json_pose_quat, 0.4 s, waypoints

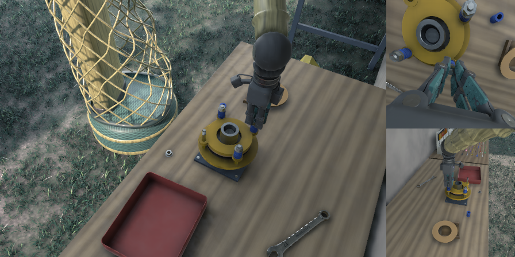R 695 -677 147, 0 0 -100, 38 93 0, 13. Camera 626 -1288 815, -12 63 -77, 98 18 0
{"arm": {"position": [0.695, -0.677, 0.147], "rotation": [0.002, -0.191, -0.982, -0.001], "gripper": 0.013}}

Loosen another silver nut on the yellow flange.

{"arm": {"position": [0.695, -0.677, 0.148], "rotation": [0.002, 0.222, -0.975, -0.001], "gripper": 0.000}}
